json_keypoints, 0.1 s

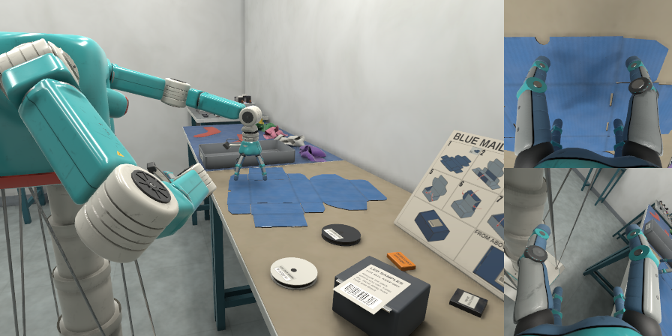R 238 -94 891, -20 86 -47, 98 14 -16, 126, tips 0 -73 123, 72 0 123, 0 72 123, -72 0 123. L 575 171 848, -1 1 -100, -43 90 1, 126, tips 0 73 123, 73 0 123, 0 -73 123, -73 0 123. Base. Camera 156 -936 1229, 34 89 -29, 93 -36 0
{"right": {"points": [262.5, -196.6, 947.7, 166.9, -104.2, 902.5, 309.6, -83.5, 879.1], "thumb": [0.0, -72.6, 123.2], "index": [72.4, 0.0, 123.3], "middle": [0.0, 72.4, 123.3], "ring": [-72.4, 0.0, 123.3]}, "left": {"points": [575.8, 169.5, 968.2, 543.1, 236.6, 849.2, 606.6, 105.0, 847.2], "thumb": [0.0, 72.7, 123.1], "index": [72.8, 0.0, 123.1], "middle": [0.0, -72.8, 123.1], "ring": [-72.8, 0.0, 123.1]}, "base": [0.0, 0.0, 0.000]}

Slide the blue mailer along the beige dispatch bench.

{"right": {"points": [241.7, -203.1, 895.1, 163.7, -88.5, 872.9, 302.7, -95.5, 828.5], "middle": [0.0, 72.3, 123.3]}, "left": {"points": [575.7, 169.6, 968.2, 543.1, 236.7, 849.2, 606.5, 105.1, 847.3]}}
